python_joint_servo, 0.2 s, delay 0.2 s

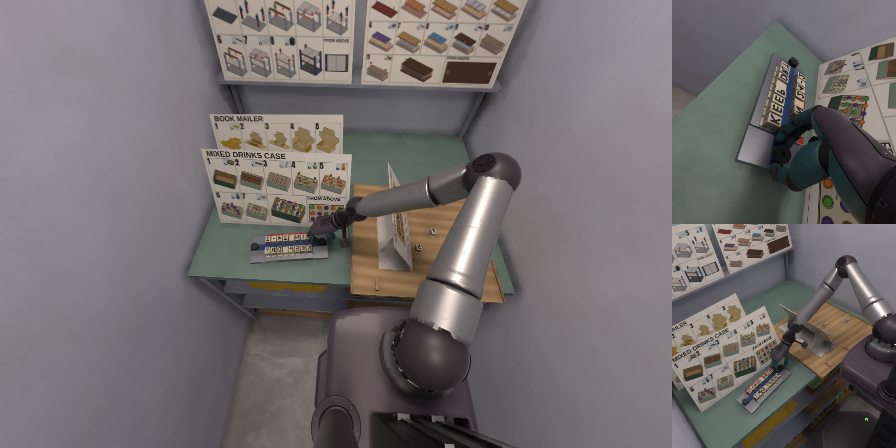R joints 24 74 50 105 -46 14 -46, 442 229 43, 0 2 -100, 8 100 2, 30, tips 15 24 124, 24 69 125, 6 69 126, -10 40 66, -21 39 59. Torso joints 820. Base. Head 3 57. Camera 13 156 842, 54 3 -84, 5 -100 0
arm.servo_j([0.425, 1.296, 0.879, 1.838, -0.797, 0.240, -0.811])
arm.gripper.move(0.030)
arm.move_thumb(0.015, 0.024, 0.124)
arm.move_index(0.024, 0.069, 0.125)
arm.move_middle(0.006, 0.069, 0.126)
arm.move_ring(-0.010, 0.040, 0.066)
arm.move_little(-0.021, 0.039, 0.059)
torso.move(0.820)
base.move(0.000, 0.000, 0.000)
head.move(0.049, 1.001)

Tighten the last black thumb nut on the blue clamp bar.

arm.servo_j([0.502, 1.413, 1.005, 1.767, -0.817, 0.447, -1.001])
arm.gripper.move(0.008)
arm.move_thumb(0.015, 0.033, 0.123)
arm.move_index(0.023, 0.063, 0.125)
arm.move_middle(0.007, 0.064, 0.124)
arm.move_ring(-0.010, 0.040, 0.065)
